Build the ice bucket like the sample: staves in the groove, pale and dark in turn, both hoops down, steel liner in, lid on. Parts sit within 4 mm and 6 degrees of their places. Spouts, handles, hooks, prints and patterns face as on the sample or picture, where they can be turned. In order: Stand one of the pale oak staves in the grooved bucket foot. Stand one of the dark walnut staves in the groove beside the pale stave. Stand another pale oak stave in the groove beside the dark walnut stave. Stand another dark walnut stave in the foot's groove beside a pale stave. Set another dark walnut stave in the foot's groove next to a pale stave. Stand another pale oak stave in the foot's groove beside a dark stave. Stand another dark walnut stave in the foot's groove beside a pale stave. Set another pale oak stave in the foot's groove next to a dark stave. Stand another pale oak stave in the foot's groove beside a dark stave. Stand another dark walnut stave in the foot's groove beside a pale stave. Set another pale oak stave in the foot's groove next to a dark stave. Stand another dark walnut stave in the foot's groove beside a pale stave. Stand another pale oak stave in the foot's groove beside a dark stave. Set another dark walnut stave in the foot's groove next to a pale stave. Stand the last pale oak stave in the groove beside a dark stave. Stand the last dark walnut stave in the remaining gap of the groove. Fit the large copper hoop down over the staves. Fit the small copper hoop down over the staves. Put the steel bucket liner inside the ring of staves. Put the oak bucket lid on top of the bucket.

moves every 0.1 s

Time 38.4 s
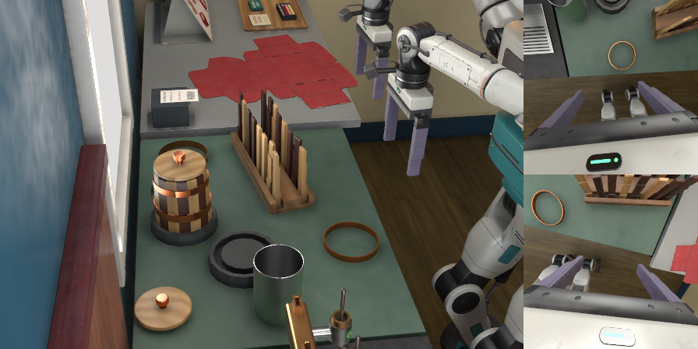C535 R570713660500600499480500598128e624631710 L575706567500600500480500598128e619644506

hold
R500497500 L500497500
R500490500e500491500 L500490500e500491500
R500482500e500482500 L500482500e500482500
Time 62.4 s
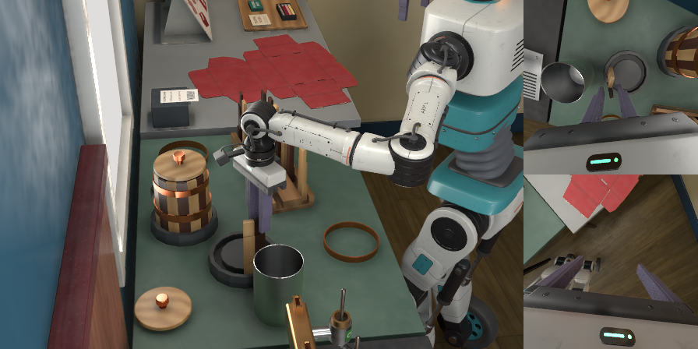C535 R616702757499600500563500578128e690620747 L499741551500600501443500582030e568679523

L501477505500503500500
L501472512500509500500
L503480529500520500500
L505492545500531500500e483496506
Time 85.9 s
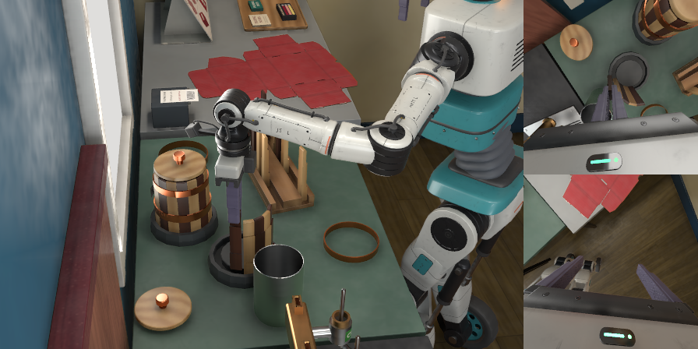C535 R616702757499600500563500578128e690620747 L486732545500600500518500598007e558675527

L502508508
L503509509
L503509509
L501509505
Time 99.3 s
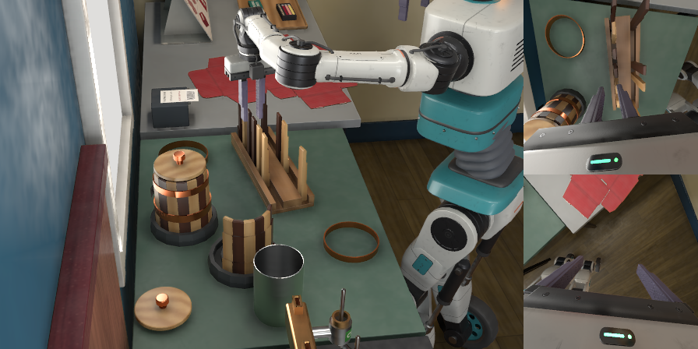C535 R616702757499600500563500578128e690620747 L495731651500600499594500534030e518657580

L503514525501505500500
L500521512
L500523504
L500519501
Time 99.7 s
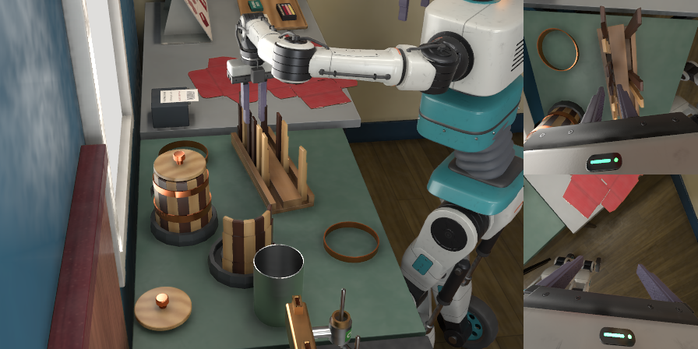C535 R616702757499600500563500578128e690620747 L496739658500600500595500530030e517660587

L500512500
L500505499
hold
L500500500
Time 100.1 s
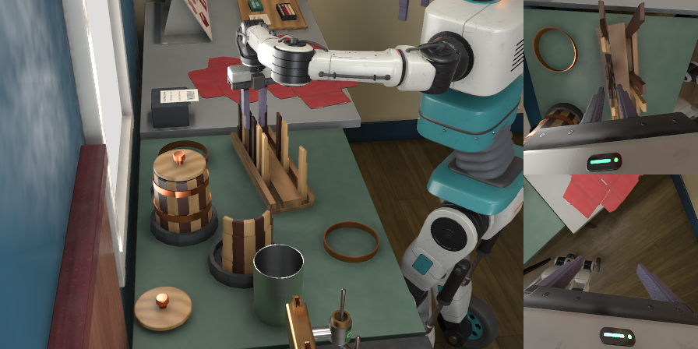C535 R616702757499600500563500578128e690620747 L496742658500600500595500530030e516661587

hold
L500500500500500500470
hold
hold
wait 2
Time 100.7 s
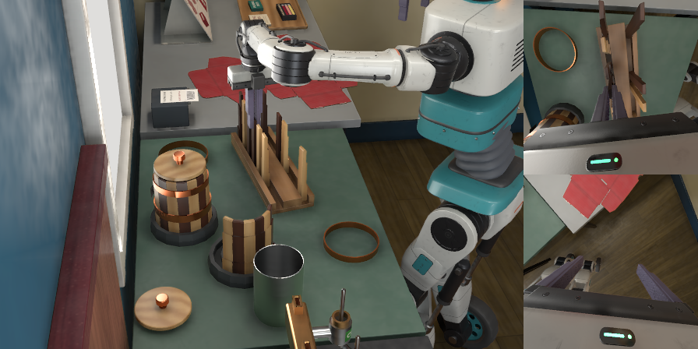C535 R616702757499600500563500578128e690620747 L496742658500600500595500530007e516661587

hold
L500497500
L500491500
L499482500
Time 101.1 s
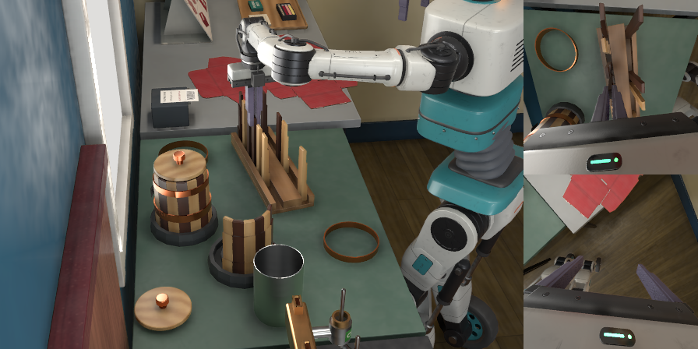C535 R616702757499600500563500578128e690620747 L496741658500600500595500530007e516660587

L498474499500498500500
L492475493500489500500e502489495
L483485482500476500500e503491489
L480494471500466500500
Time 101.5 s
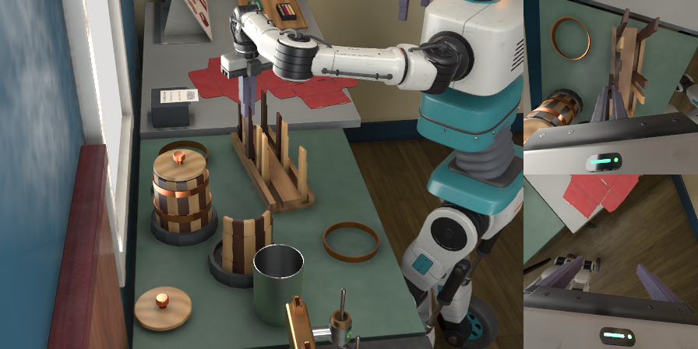C535 R616702757499600500563500578128e690620747 L492731655500600500588500547007e517656584

L486498462500460500500
L492499457500458500500
L495499455500458500500
L496499454499457500500e513502466
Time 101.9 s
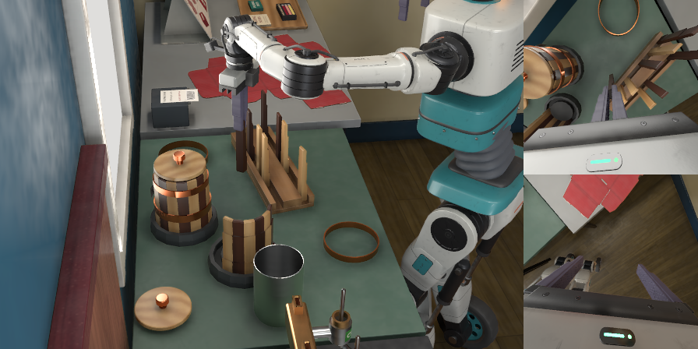C535 R616702757499600500563501578128e690620747 L487730634499600500536500593007e521658569

L497500454499457499500
L497499454500457500500
L497499454500457500500
L497499454500457500500
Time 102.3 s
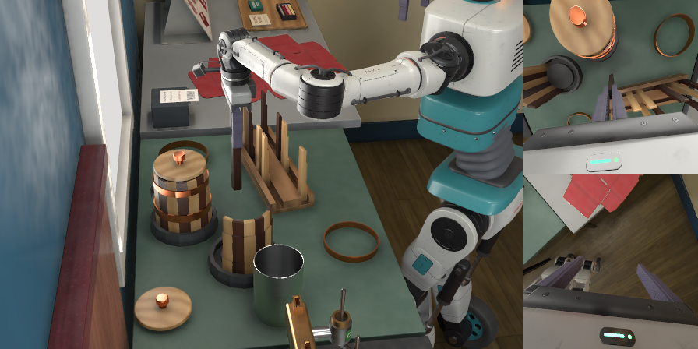C535 R616702757499600500563501578128e690620747 L485730613500600500471500596007e528661554

L497499455500458500500
L497499454500458500500
L496499454500457500500
L496499454499457500500
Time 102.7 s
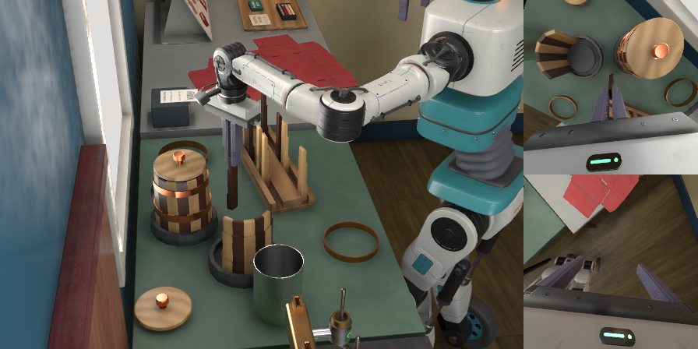C535 R616702757499600500563501578128e690620747 L483730593499600501418499558007e537666542

L497499454499457499500
L497499454500457500500
L497500454500458500500
L496500457500460500500
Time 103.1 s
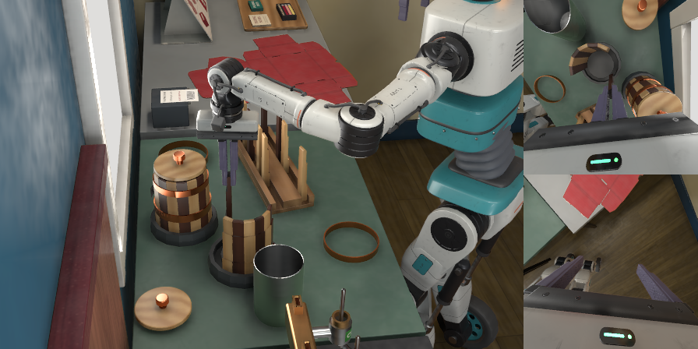C535 R616702757499600500563500578128e690620747 L482729573500600501400500496007e545670535

Re500499500 L494502462499463500500e510508493
L492504468499468500500
L490504474500474500500
L491504480499480500500
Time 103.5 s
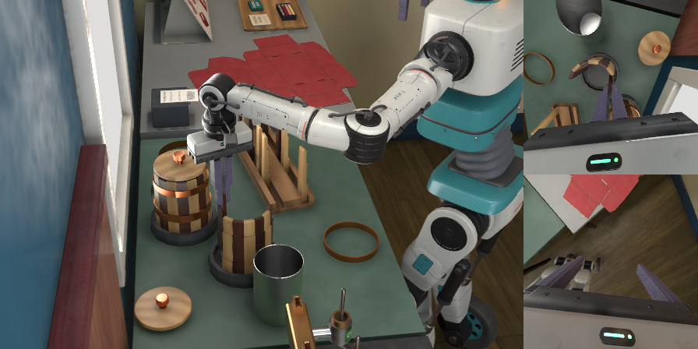C535 R616702757499600500563500578128e690620747 L478731559501600501412501452007e548672533

L493503487499486501500
L496502493499492501500
L499501497500497500500
hold
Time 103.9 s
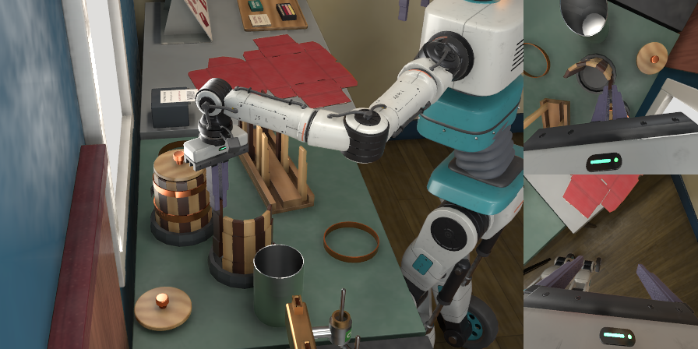C535 R616702757499600500563500578128e690620747 L477732556500600500418500443007e548672533

hold
L503507497
L506514495
L505514496
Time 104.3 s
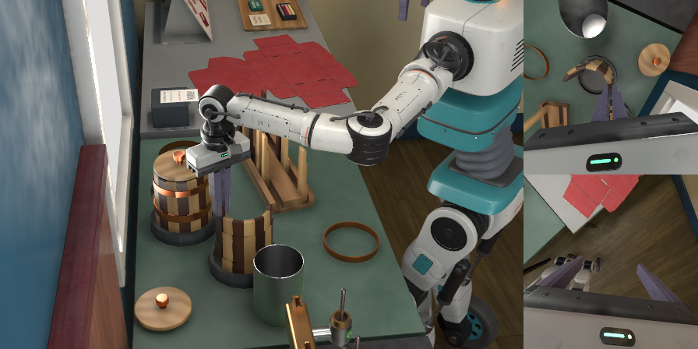C535 R616702757499600500563500578128e690620747 L478736555500600500418500443007e549673532

L502510498
L500509500
L500510500
L500510501
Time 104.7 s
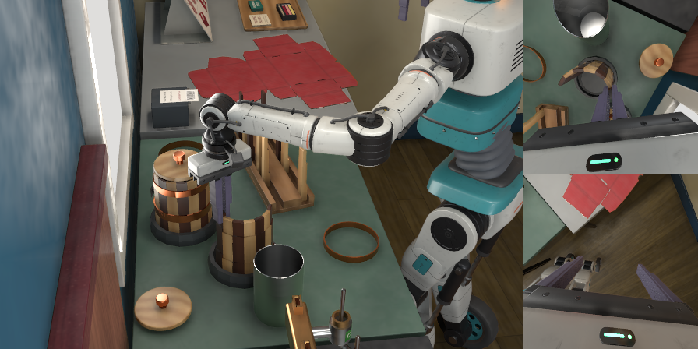C535 R616702757499600500563500578128e690620747 L478740555500600500418500443007e550673532

L500507500
L500503501
L500501500
hold
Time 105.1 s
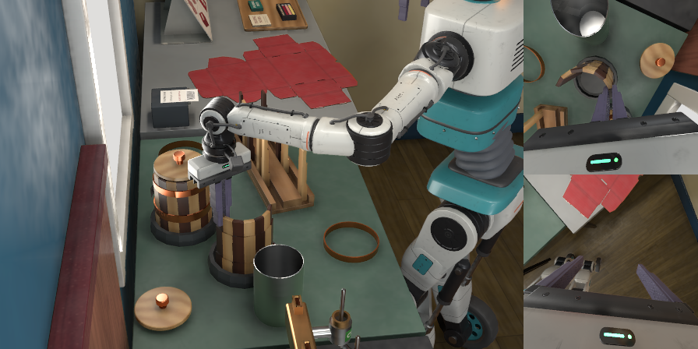C535 R616702757499600500563500578128e690620747 L478742555500600500418500443007e550673532

hold
L500500501500500500523
hold
hold
hold
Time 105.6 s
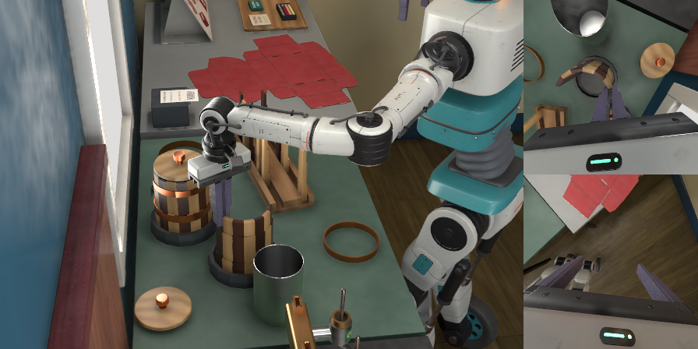C535 R616702757499600500563500578128e690620747 L478742555500600500418500443011e550673532

hold
hold
L500499499
L500494499
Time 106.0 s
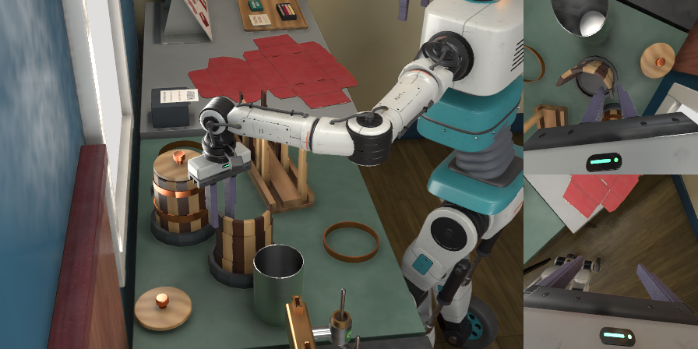C535 R616702757499600500563500578128e690620747 L478741555500600500418500443030e550673532

L501487500
L501477503500502500500
L503470507500507500500
L507479521500521500500
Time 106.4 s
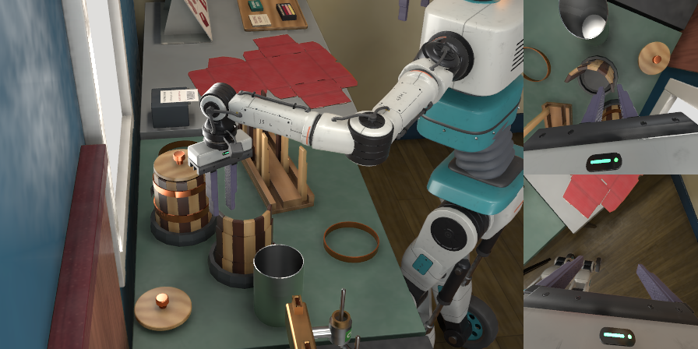C535 R616702757499600500563500578128e690620747 L479732556500600500415500447030e550673532

L512493534500534500500e498502502
L515500541500540500500
L515500542500542500500
L516500542500543499500
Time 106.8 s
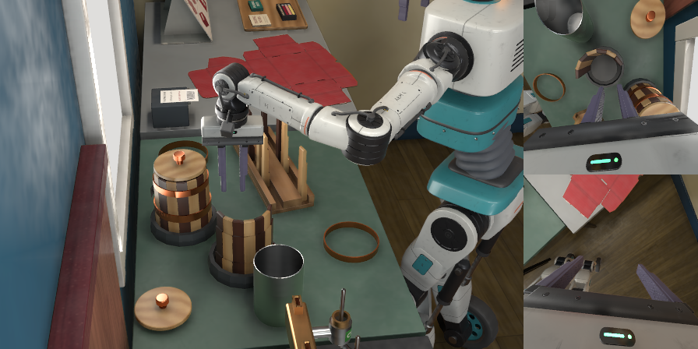C535 R616702757499600500563500578128e690620747 L485730573499600500400499502030e548672533

L516500542500542499500
L516500542500542500500
L516500542500542500500
L516500542500542499500
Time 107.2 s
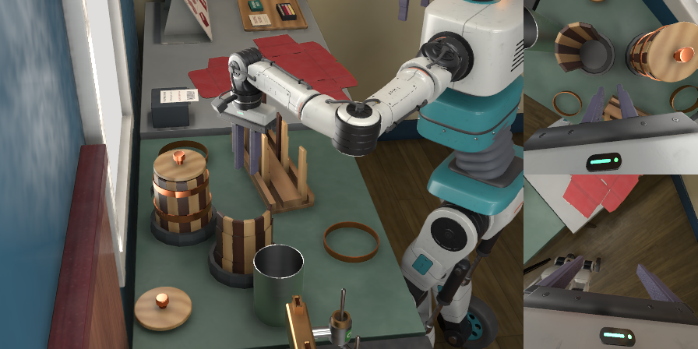C535 R616702757499600500563500578128e690620747 L493730591499600499422500563030e543669537

L515500543501542499500
L515500542501542499500
L515500542500543500500e482488520
L516500542500543500500e481486523
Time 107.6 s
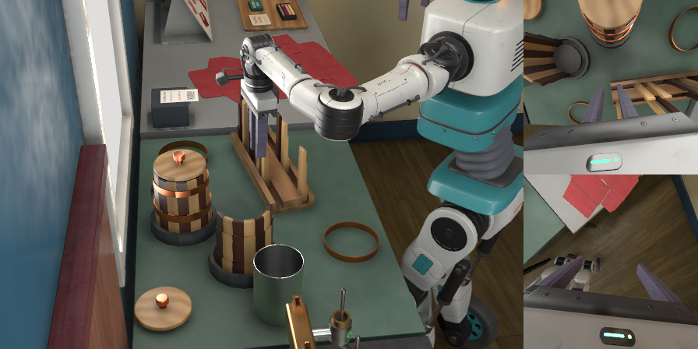C535 R616702757499600500563500578128e690620747 L500730610500600499477501597030e535665544

L516500542501542500500e481487525
L515500542500542499500
L516500542500542499500
L515500542501542500500
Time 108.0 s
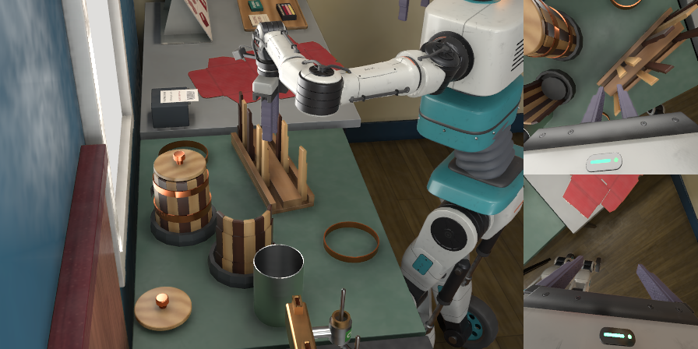C535 R616702757499600500563500578128e690620747 L507730629500600499541501591030e527660557

L516500542501542500500e484490534
L516500541500542500500e485490536
L514501539500540500500e487493535
L511506531501532500500e491497528
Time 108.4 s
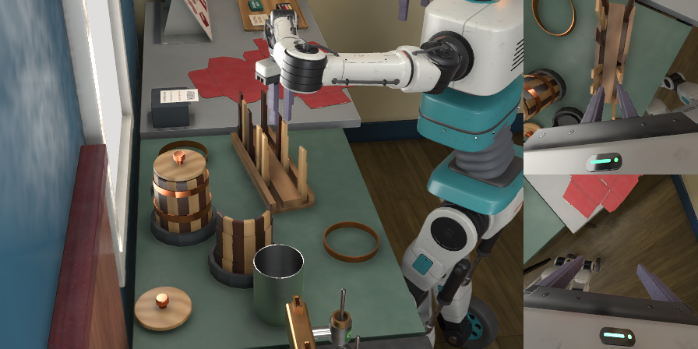C535 R616702757499600500563500578128e690620747 L514731647500600499587501549030e520656573

L508512522501522500500
L504519511501511500500
L501523504
L500520500500500500500
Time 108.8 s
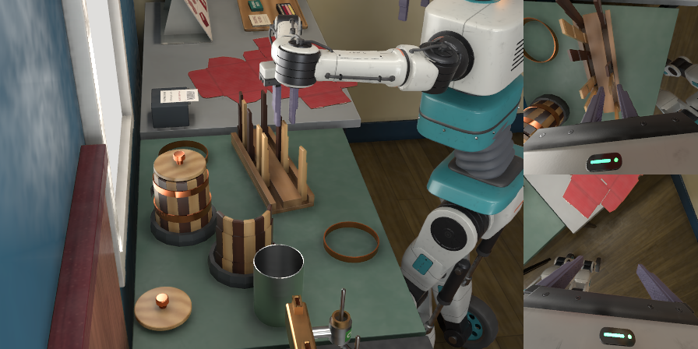C535 R616702757499600500563500578128e690620747 L516738653500600500596500530030e518658579

L500515499500500500500
L500508500
hold
hold
hold
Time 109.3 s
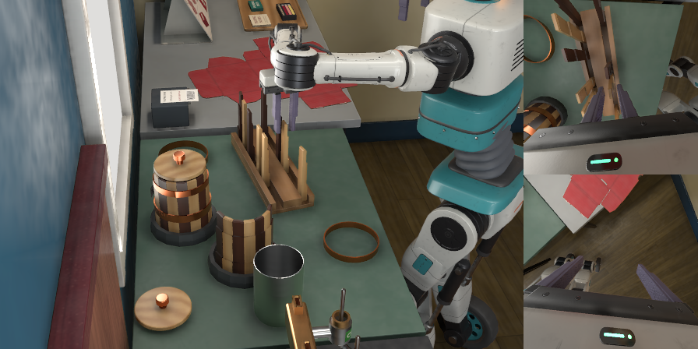C535 R616702757499600500563500578128e690620747 L516742653500600500596500530030e518660579

hold
L500500500500500500470
hold
hold
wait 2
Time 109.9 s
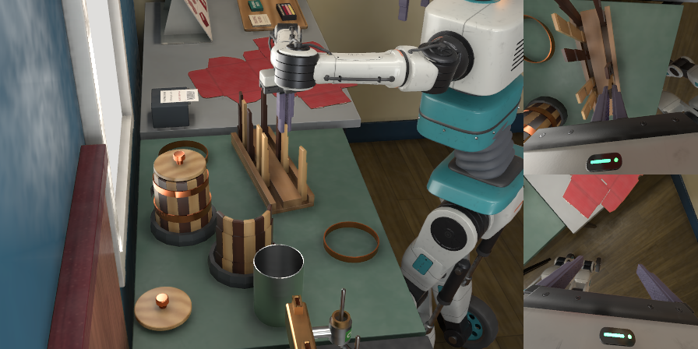C535 R616702757499600500563500578128e690620747 L516742653500600500596500530007e518660579

hold
L500497500
L500491500
L499483499500499500500
L500474497500497500500
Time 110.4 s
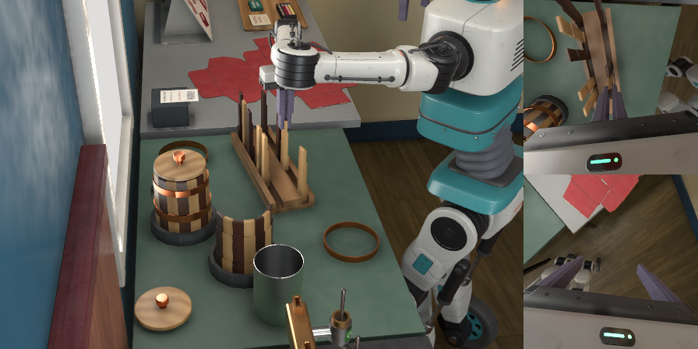C535 R616702757499600500563500578128e690620747 L516738653500600500595500530007e518658579

L498471489500490500500e505489488
L496474475500478500500e509492476
L494478464500467500500e513497465
L493481458500461499500e516502461
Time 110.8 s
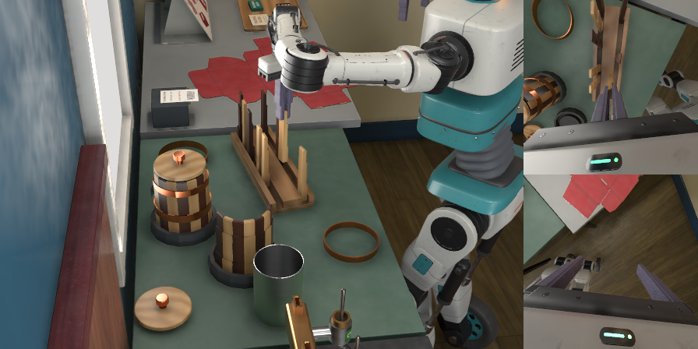C535 R616702757499600500563500578128e690620747 L514727643499600501581500558007e522655568

L491485456500459499500
L487490456499458500500
L484495456499458500500
L481499456499458500500
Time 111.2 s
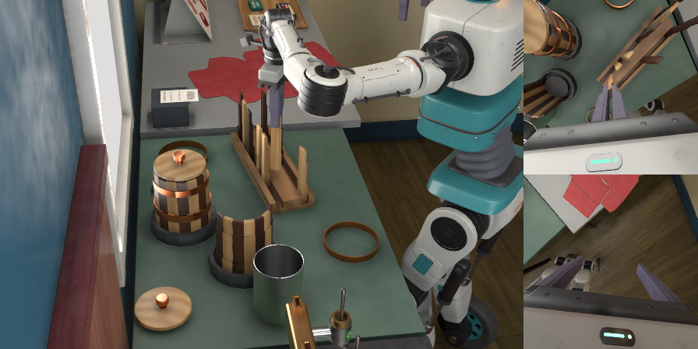C535 R616702757499600500563501578128e690620747 L509722624500600501530500595007e530660551

L478502457500458500500
L476505458500458500500
L475507458499458500500
L475507458499459500500
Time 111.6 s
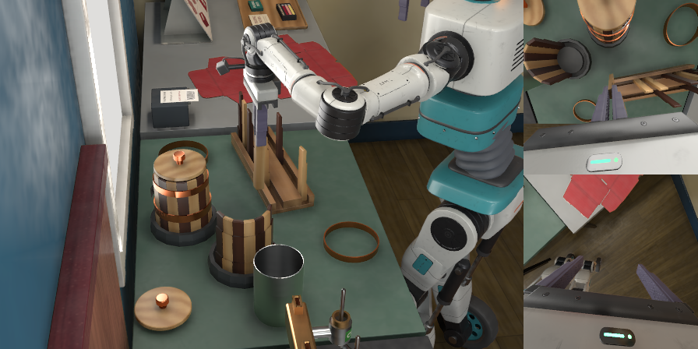C535 R616702757499600500563501578128e690620747 L498724605500600500466500594007e538666542

L475507458500459500500
L475507457500458501500
L475507458499458501500
L475507458499458500500
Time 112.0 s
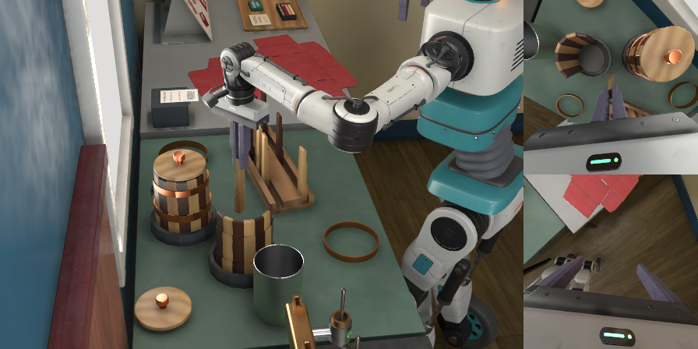C535 R616702757499600500563500578128e690620747 L487727586500600500416500555007e543669537

L477507460500460500500
L480507461500463501500
L484507465499468501500e504505497
L489506472499474501500e503505498
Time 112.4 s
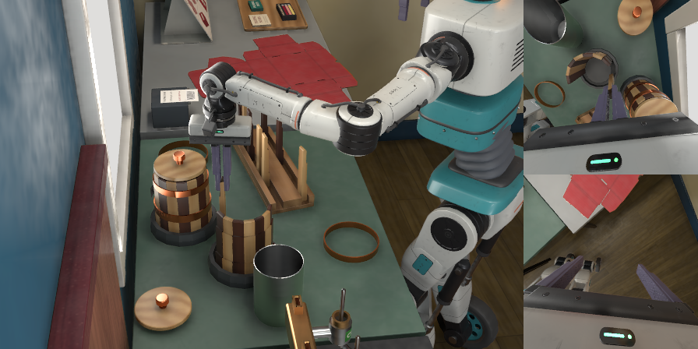C535 R616702757499600500563500578128e690621747 L478730569500600500400500501007e545670536

L493505480500481500500e503503499
L495503486500487500500e502500499
L497501492499493500500e502500500
Le501500501
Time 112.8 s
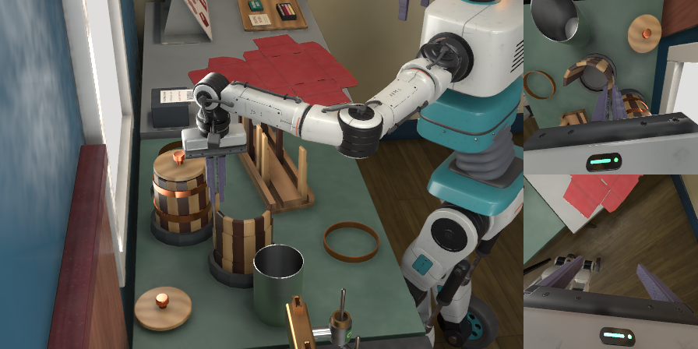C535 R616702757499600500563500578128e690621747 L475732562500600500402500479007e545671535

L500500500500500500500
L500500500
hold
hold
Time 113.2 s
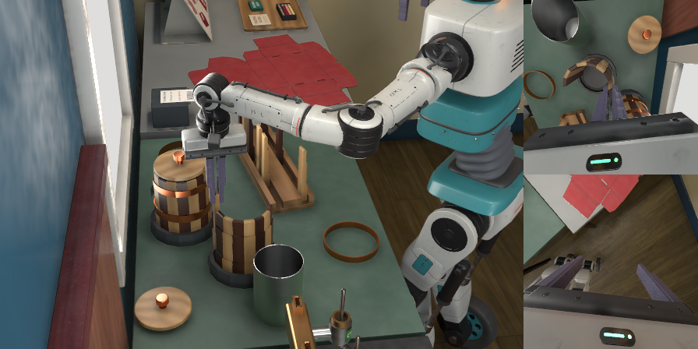C535 R616702757499600500563500578128e690621747 L475732562500600500402500479007e545671535

L501508496
L502515493
L502514494500499500500
L501510498
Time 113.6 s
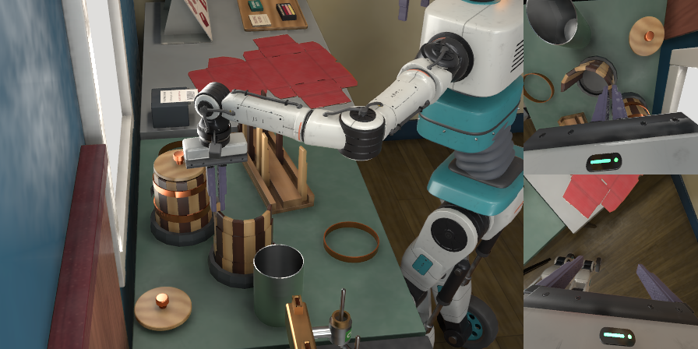C535 R616702757499600500563500578128e690621747 L476736560500600500402500478007e546671534

L500509500
L500510500
L500510500
L500508501
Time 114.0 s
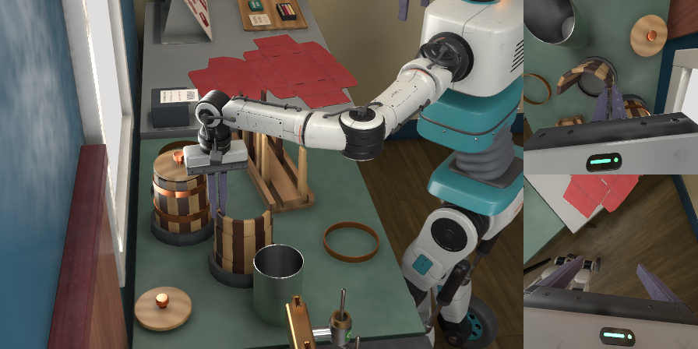C535 R616702757499600500563500578128e690621747 L476741560500600500402500478007e547671534

hold
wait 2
L500500500500500500523
hold
hold
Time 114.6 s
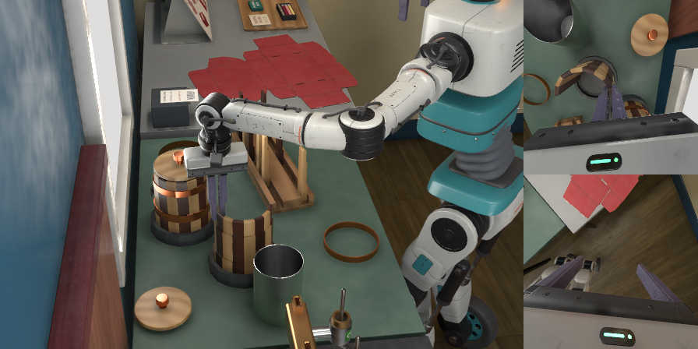C535 R616702757499600500563500578128e690621747 L476742560500600500402500478007e546671534

hold
hold
hold
L500499500
L500494500
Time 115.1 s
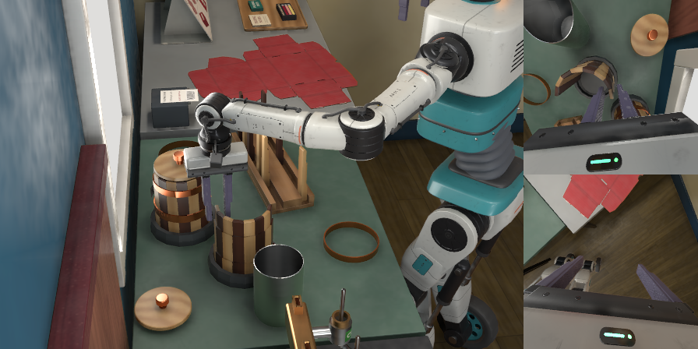C535 R616702757499600500563500578128e690621747 L476742560500600500402500478030e546671534

L501486500500501500500
L503476503500505500500
L506471508500511500500
L513480517500524500500
